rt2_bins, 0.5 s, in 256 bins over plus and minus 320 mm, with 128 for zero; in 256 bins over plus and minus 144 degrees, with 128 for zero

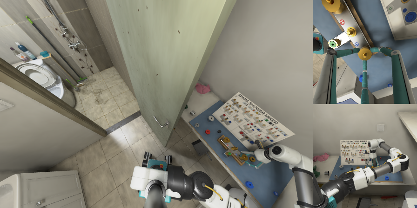R 243 -652 935, 0 0 -100, -31 -95 0, 36, tips 0 -24 198, 22 12 198, -21 12 198. Base. Camera 89 -2 1832, 50 8 -86, 15 -99 -1

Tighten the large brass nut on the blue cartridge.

0 128 128 128 128 128 72 224 128 128 128 128 128 128 128 128 128 128 128 128
